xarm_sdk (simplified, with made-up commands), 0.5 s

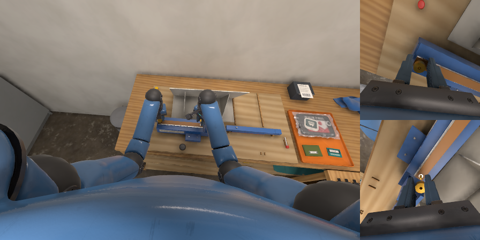R 491 -79 949, 0 0 -100, 71 70 0, 23. L 509 165 908, 0 0 -100, 25 -97 0, 32. Base. Camera 94 6 1711, 46 4 -89, 9 -100 0
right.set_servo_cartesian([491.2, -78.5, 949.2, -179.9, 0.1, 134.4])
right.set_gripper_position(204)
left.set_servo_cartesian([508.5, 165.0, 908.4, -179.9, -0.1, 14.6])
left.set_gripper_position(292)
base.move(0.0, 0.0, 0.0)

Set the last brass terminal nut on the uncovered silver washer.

right.set_servo_cartesian([491.2, -78.6, 920.3, -180.2, -0.3, 134.4])
right.set_gripper_position(2)
left.set_servo_cartesian([508.6, 165.1, 908.7, -179.9, -0.1, 14.6])
base.move(0.0, 0.1, 0.0)
